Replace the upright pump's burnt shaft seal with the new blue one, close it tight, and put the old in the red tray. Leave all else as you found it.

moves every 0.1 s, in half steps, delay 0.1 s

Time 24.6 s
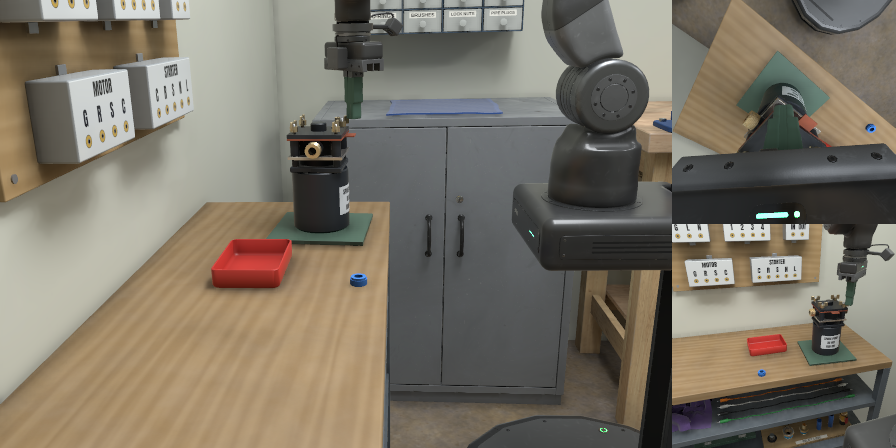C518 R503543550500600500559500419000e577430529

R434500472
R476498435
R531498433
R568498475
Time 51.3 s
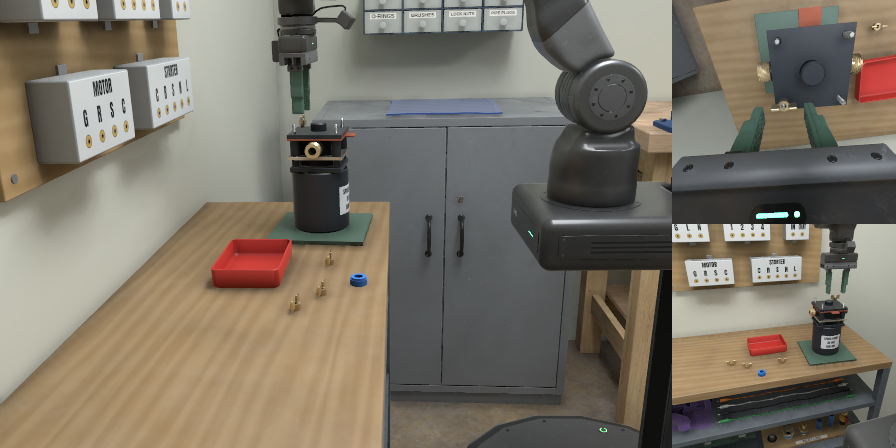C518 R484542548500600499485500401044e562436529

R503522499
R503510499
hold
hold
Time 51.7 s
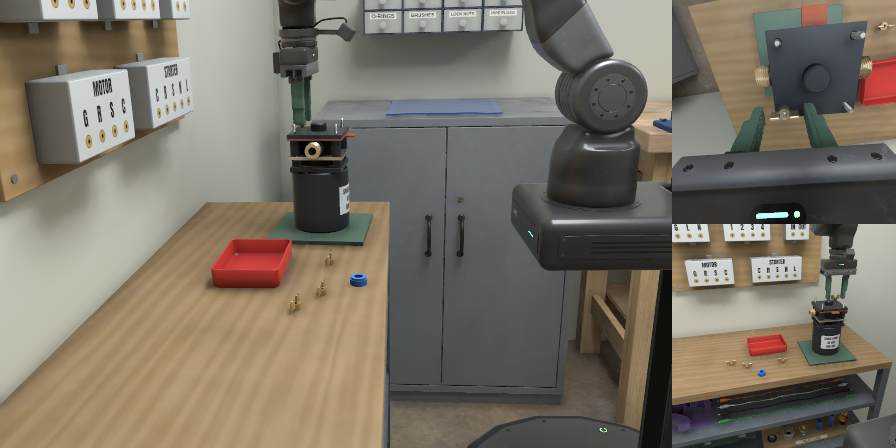C518 R484545548500600500485500401044e560437529

R501498498500500500495
hold
hold
hold
R502500501500500500495
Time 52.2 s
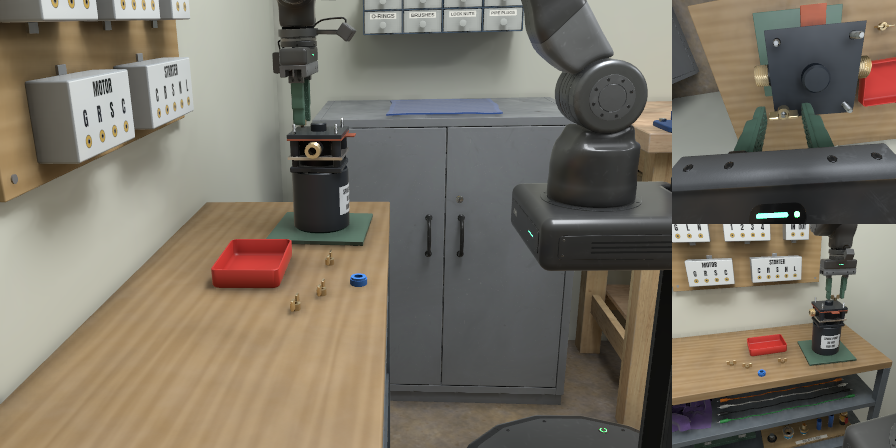C518 R484545547500600500485500401039e560437529

R502500501
R502498501500500500495
hold
R503498499499500502495
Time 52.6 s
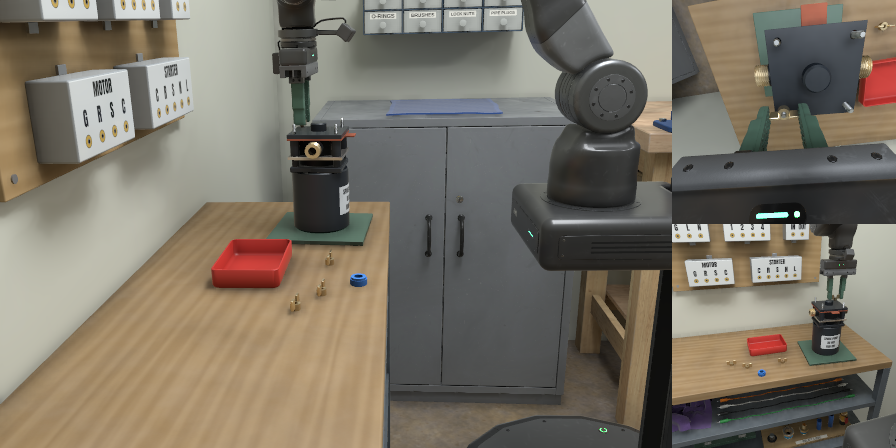C518 R484545548501600500485500401031e560437529

hold
hold
hold
R503486499
R503472499
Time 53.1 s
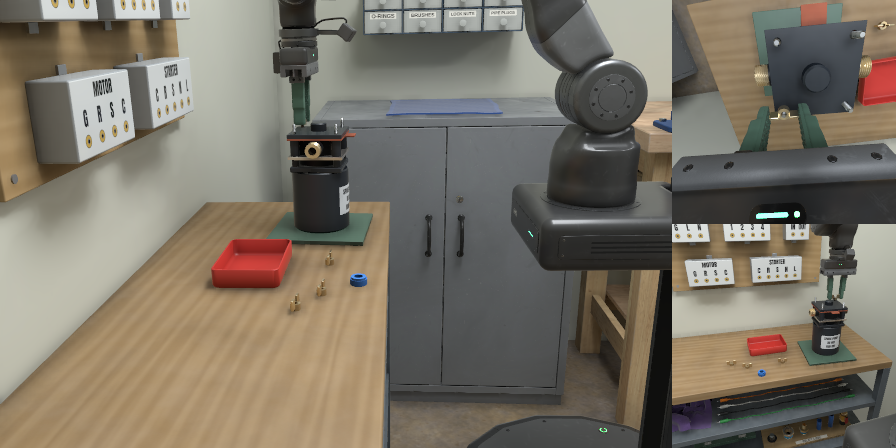C518 R484545547500600499485499401031e561436529

R504466497
R504470491
R502468472
R505468449
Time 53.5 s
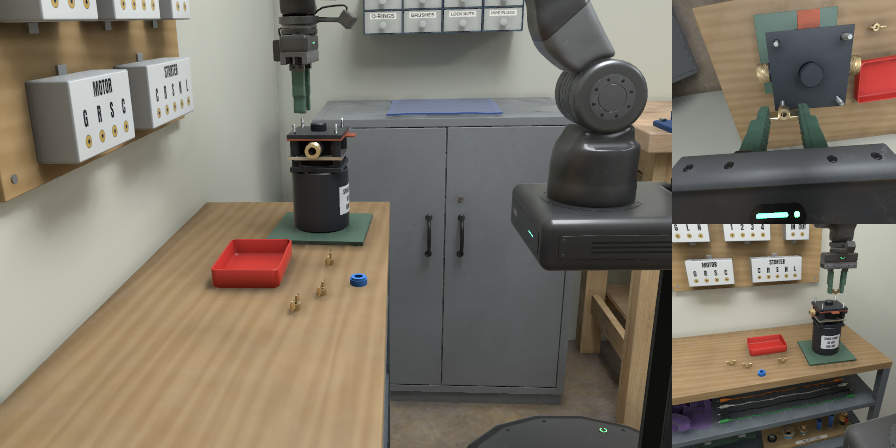C518 R485538546500600499484499401031e565435528

R510476420
R513486400
R515502392
R512516393500500500500
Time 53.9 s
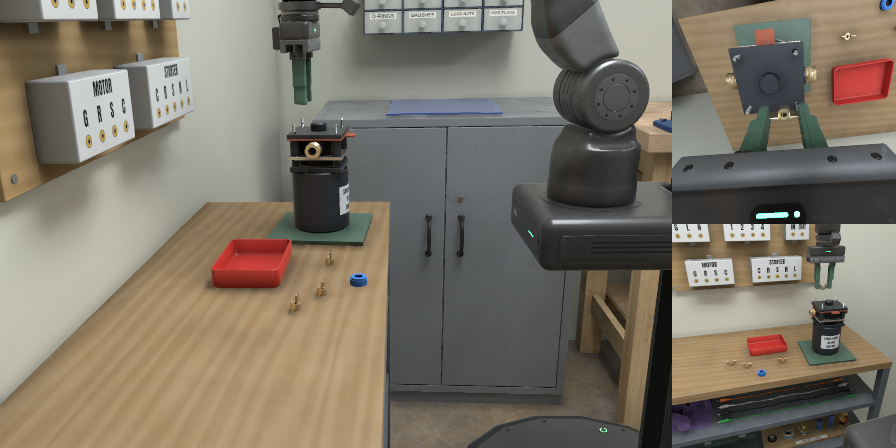C518 R486534528500600500485500401031e569433521

R511528394
R512538397
R511548403
R512558408
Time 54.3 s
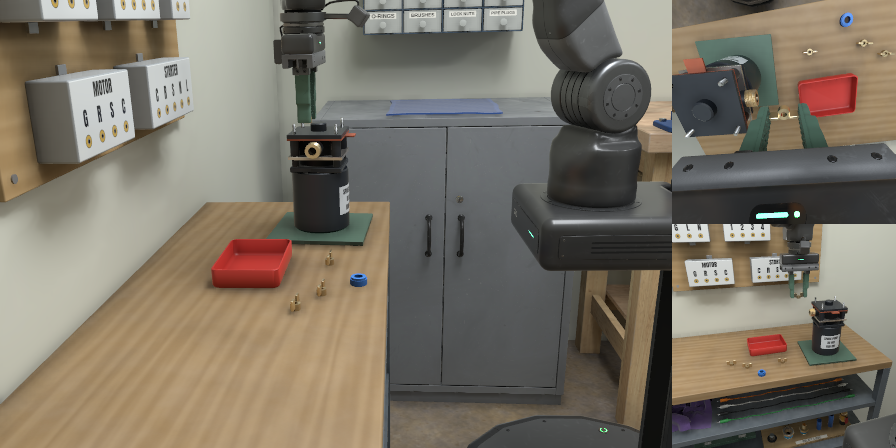C518 R489542503500600500485500401031e567435513

R512570417
R509580427
R507590439
R508596451
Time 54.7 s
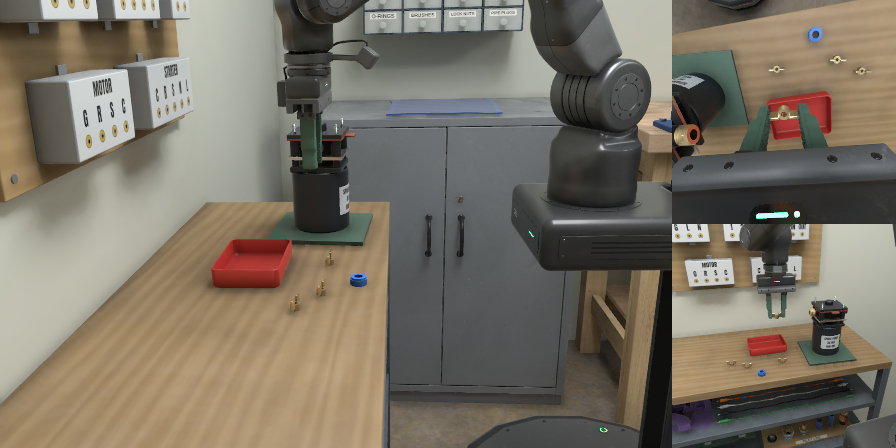C518 R491560486500600500485500401031e559441502

R506600465
R503602475
R503592484
R504576491
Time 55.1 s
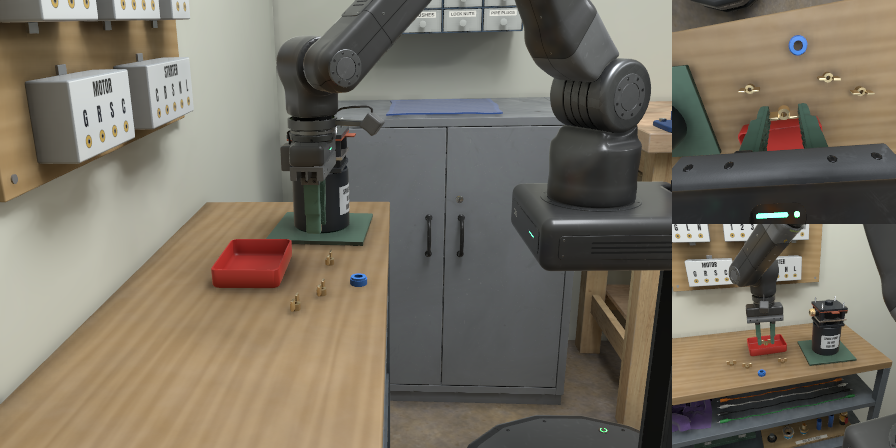C518 R491579480500600500484500401031e548451493

R504552497
R502534501
R502522501
R501516503
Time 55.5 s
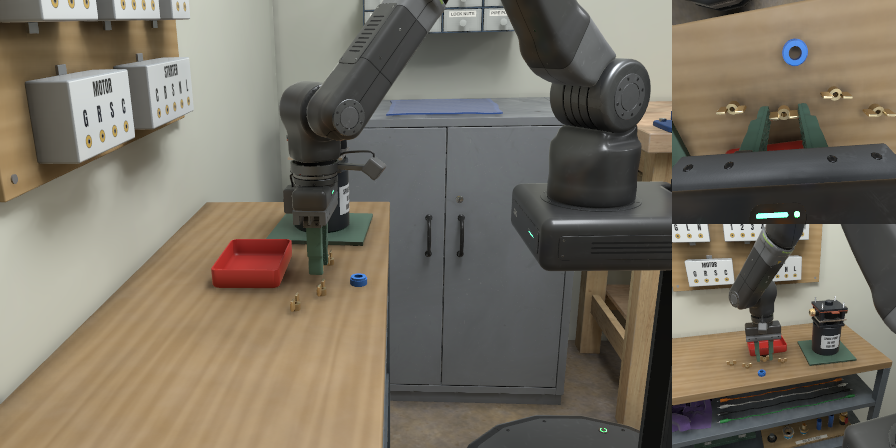C518 R491591479500600500485500401031e543456490

R501508503
hold
R502500501
hold
R502500501500500500513
hold
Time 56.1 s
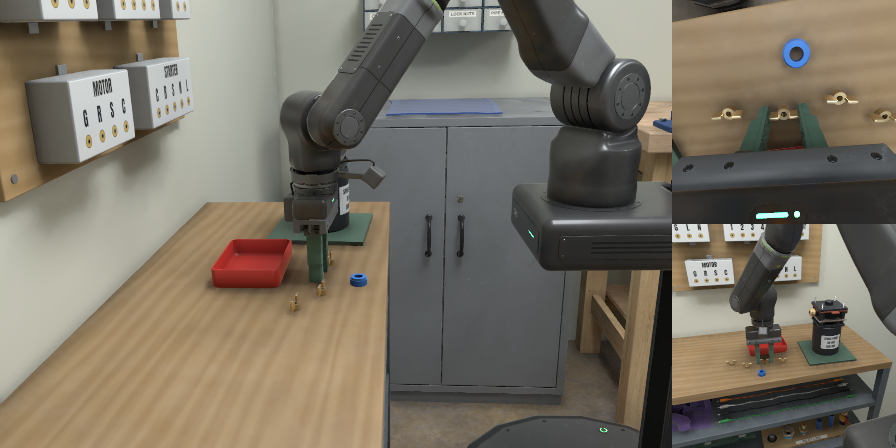C518 R491592479500600500485500401031e543457490

hold
hold
hold
hold
R502494501
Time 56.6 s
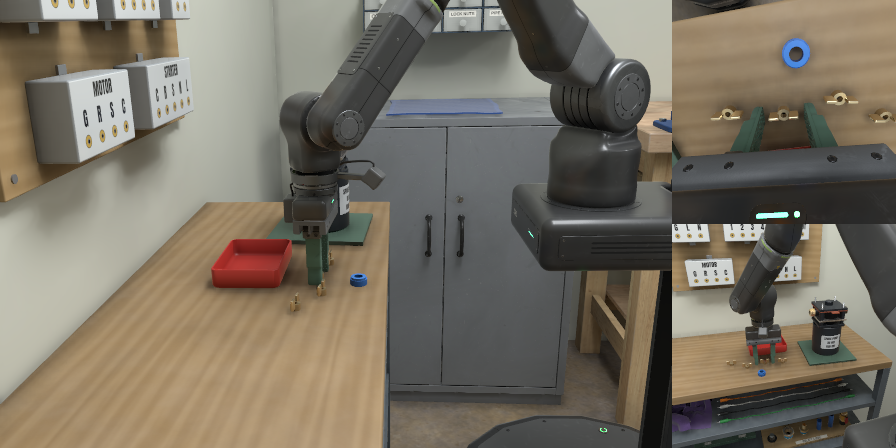C518 R491592479500600500485500401044e543457490

R502484501
R501470503
R503452504
R503434504500500500540
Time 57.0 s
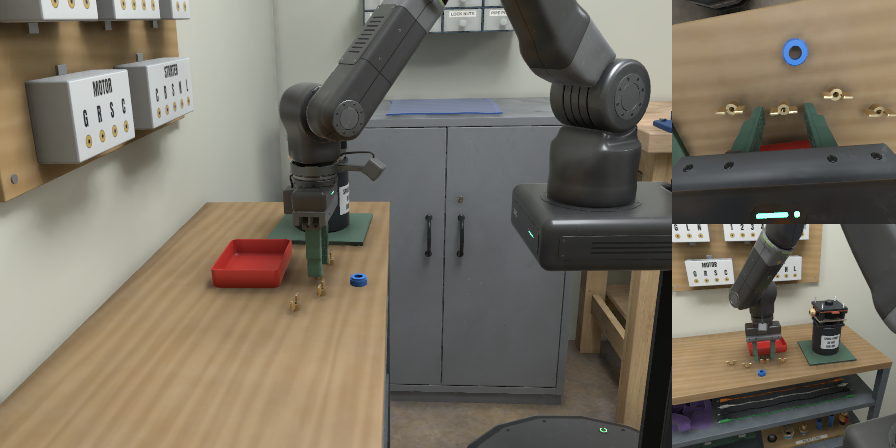C518 R491586479500600500485500401044e546453492

R503416508500500500540
R501402512500500500540
R500396518500500500540
R502396523500500500540
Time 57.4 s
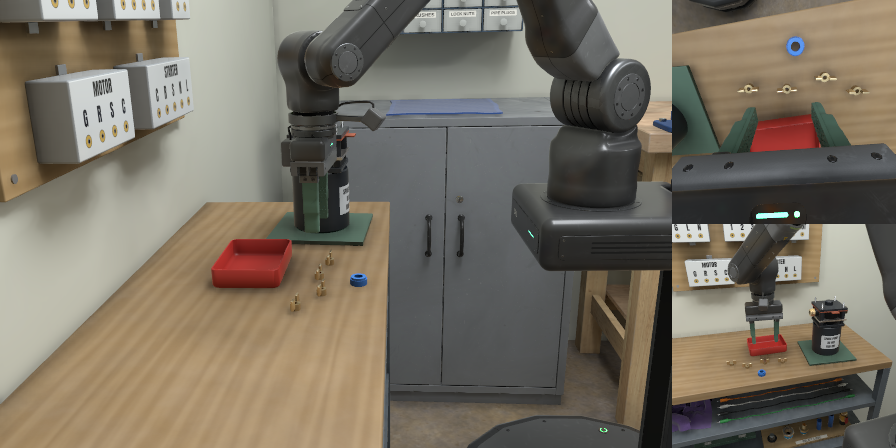C518 R491566482500600500485500401083e556443499

R503398535500500500527
R502402546
R502412561
R502424574
